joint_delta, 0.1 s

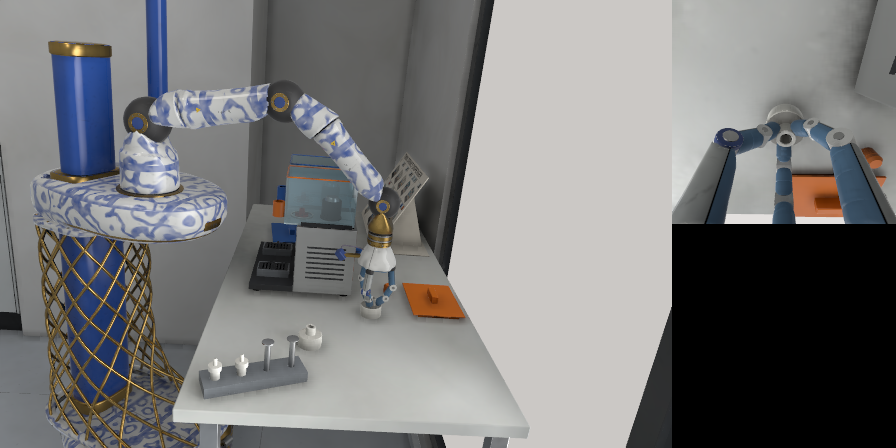R joints -19 70 -2 65 2 45 -73, 613 177 763, 0 -1 -100, 1 100 -1, 14, tips 0 -13 146, 15 9 146, -13 7 145. Torso joints 581. Base. Camera 1026 -928 1349, -41 85 -32, 89 46 9

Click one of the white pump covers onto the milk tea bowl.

R500500500500500500500486t500519489i474485482m523487484 B500500500
